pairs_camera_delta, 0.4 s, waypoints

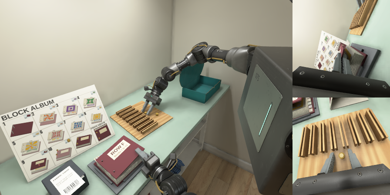R -3 93 1039, -47 88 -3, -67 -34 66, 40. L -34 239 704, -62 -37 69, 13 82 56, 3. Base. Camera 620, -5 -87 -50

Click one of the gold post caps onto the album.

R: position x=+0 y=+0 z=+0 grip=-40 | L: position x=+0 y=+0 z=+0 rotation rx=-0.5 ry=-0.6 rz=+0.0 grip=+14 | base forward=+0 left=+0 turn_left=+0.0
